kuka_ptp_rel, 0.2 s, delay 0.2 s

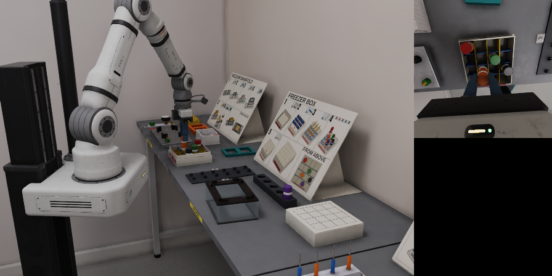R joints -64 26 118 0 36 39, 263 411 940, -1 0 -100, 42 -91 0, 24. Torso joints 530. Base. Camera 554 -1178 1410, -12 95 -28, 99 12 -3

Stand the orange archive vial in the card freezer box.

PTP_REL {A1 -0.01, A2 0.48, A3 0.10, A4 0.00, A5 -0.58, A6 0.01}
GRIP(19.5)
